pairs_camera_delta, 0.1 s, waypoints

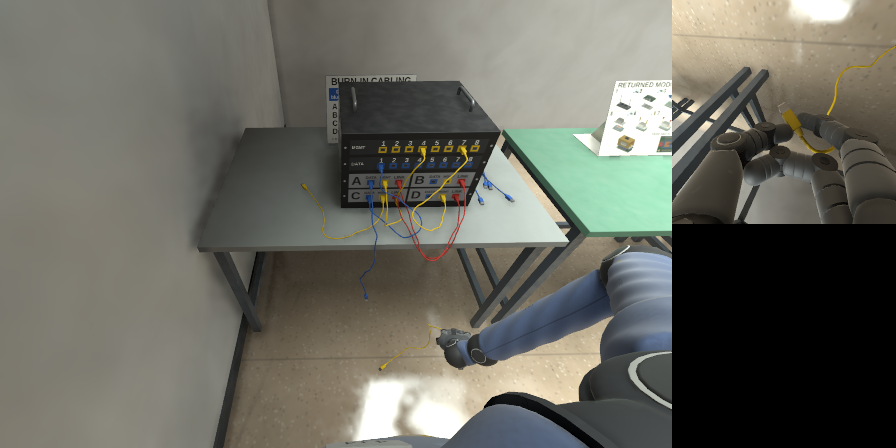R 477 444 1160, 35 10 93, -93 15 33, 0, tips 0 0 168, 15 25 176, -15 -24 120. Base. Head -14 46. Camera 1572, 0 -69 -72

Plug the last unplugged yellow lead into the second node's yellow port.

position x=+0 y=-49 z=-51 rotation rx=-1.7 ry=-1.9 rz=-0.5 thumb thumb_x=+0 thumb_y=+15 thumb_z=-11 index index_x=+0 index_y=-24 index_z=-9 middle middle_x=+0 middle_y=-1 middle_z=-1 | base forward=+0 left=+0 turn_left=+0.0 | head pan=+0.1 tilt=+0.0
